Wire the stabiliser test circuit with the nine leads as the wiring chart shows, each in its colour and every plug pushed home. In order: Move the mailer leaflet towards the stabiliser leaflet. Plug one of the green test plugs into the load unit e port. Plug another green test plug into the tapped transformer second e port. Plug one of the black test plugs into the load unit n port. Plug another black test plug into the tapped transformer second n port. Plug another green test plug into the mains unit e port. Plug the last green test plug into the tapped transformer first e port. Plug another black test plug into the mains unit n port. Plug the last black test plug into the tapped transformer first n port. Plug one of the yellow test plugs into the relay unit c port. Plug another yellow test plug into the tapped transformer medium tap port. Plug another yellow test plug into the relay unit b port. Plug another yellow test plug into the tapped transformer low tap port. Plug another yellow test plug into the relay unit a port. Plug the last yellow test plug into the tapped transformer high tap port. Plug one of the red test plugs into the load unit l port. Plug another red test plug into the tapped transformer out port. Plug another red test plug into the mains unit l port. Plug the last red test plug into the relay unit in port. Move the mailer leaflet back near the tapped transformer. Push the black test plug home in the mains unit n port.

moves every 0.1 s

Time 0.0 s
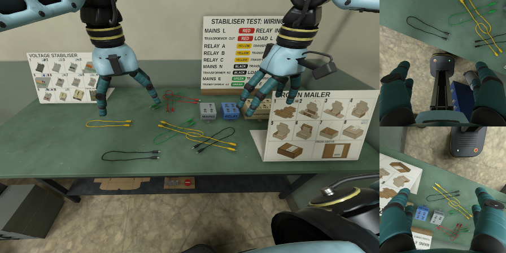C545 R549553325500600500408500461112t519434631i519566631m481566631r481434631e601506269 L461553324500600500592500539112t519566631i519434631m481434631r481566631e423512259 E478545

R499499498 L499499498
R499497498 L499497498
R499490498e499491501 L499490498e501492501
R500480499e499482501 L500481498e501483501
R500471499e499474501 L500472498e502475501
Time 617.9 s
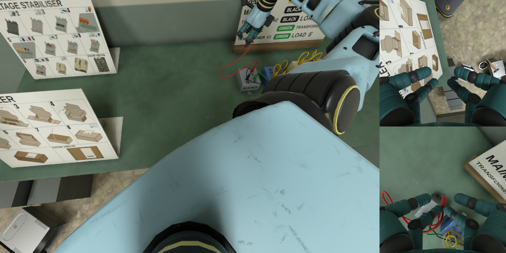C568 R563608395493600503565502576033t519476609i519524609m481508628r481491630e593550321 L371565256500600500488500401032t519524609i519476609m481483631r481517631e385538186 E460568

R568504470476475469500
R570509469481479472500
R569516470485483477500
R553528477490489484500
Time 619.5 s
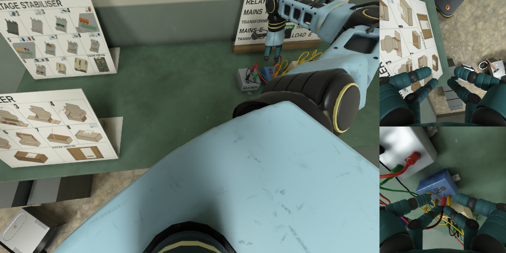C568 R594620382534592480540505591033t519476609i519524609m481508628r481491630e593551321 L371565257500600500488500401032t519524609i519476609m481483631r481517631e385538186 E460568

hold
hold
R500501498500500506500
R500503497499501511500
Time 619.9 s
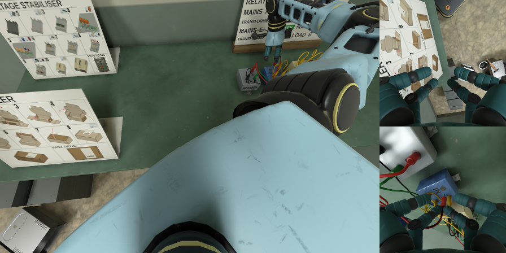C568 R594621382532592480540506591033t519476609i519524609m481508628r481491630e593551321 L371565257500600500488500401032t519524609i519476609m481483631r481517631e385538186 E460568

R500505497499501511500
R501505498
R501506498
R500506498
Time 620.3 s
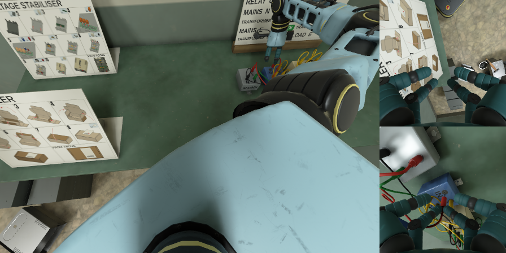C568 R593623382523595479540511591033t519476609i519524609m481508628r481491630e593552320 L371565257500600500488500401032t519524609i519476609m481483631r481517631e385538186 E460568

R500506498
R500506498
hold
R500502499
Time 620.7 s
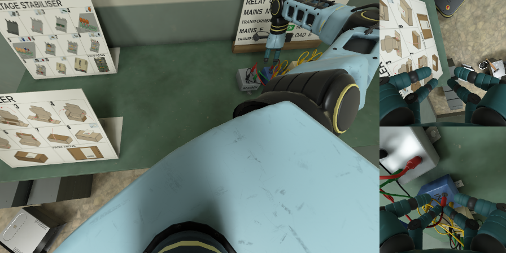C568 R594624382523595479540511591033t519476609i519524609m481508628r481491630e593552321 L371565257500600500488500401032t519524609i519476609m481483631r481517631e385538187 E460568

hold
hold
hold
R501504499
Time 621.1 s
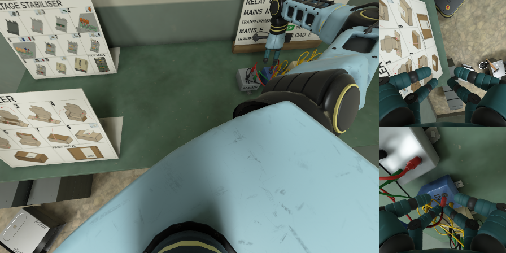C568 R594625382523595479540510591033t519476609i519524609m481508628r481491630e593551321 L371565257500600500488500401032t519524609i519476609m481483631r481517631e385538187 E460568

R501507499
R501510498
R501511498
R501510498
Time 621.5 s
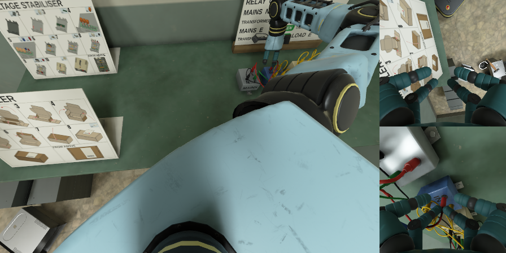C567 R594626382524595479540510591033t519476609i519524609m481507627r481490630e592550322 L371565257500600500488500401032t519524609i519476609m481483631r481517631e385538187 E460568

R502511498
R503512498
R503513498
R504514498
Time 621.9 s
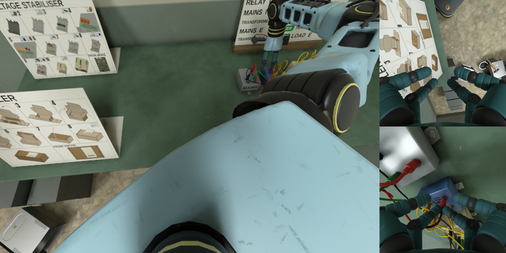C567 R594627383525595479540510591033t519476609i519524609m481507626r481490630e592549324 L371566257500600500488500401032t519524609i519476609m481483631r481517631e386538188 E460568

hold
R505514499
hold
R504513500
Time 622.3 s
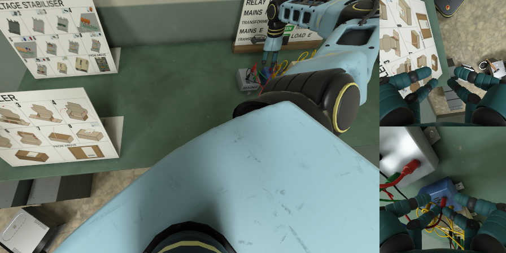C567 R594627383525594479540510591033t519476609i519524609m481506625r481490629e591548325 L371566257500600500488500401032t519524609i519476609m481483631r481517631e386538188 E460568

hold
R501509500
R501508498501500502500
R501505498
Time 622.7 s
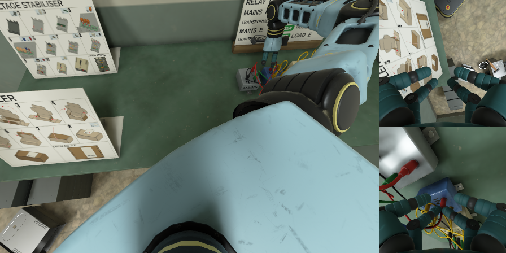C567 R594628383525594479540510591033t519476609i519524609m481507626r481490629e590548325 L371566257500600500488500401032t519524609i519476609m481483631r481517631e385538188 E460568

R502502498
R502501498
hold
hold
